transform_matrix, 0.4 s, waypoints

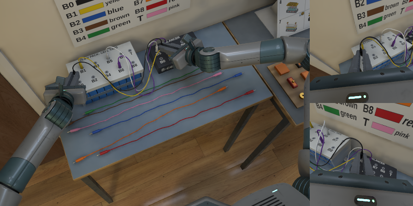R 784 -86 143, 80 29 -52, 35 -94 1, 10. L 774 278 181, 80 -30 -52, -35 -94 -1, 10. Base. Camera 120 213 1101, 42 -16 -89, -40 -92 -3
right matrix: 0.488 0.350 0.799 0.784 0.194 -0.937 0.292 -0.086 0.851 0.012 -0.525 0.143; gripper: 0.010
left matrix: 0.479 -0.354 0.803 0.774 -0.191 -0.935 -0.298 0.278 0.857 -0.011 -0.516 0.181; gripper: 0.010
base: 0.000 0.000 0.000

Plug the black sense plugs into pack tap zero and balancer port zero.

right matrix: 0.474 0.346 0.810 0.786 0.181 -0.938 0.294 -0.081 0.862 0.007 -0.508 0.098; gripper: 0.000
left matrix: 0.471 -0.349 0.811 0.777 -0.179 -0.937 -0.299 0.278 0.864 -0.004 -0.503 0.158; gripper: 0.000
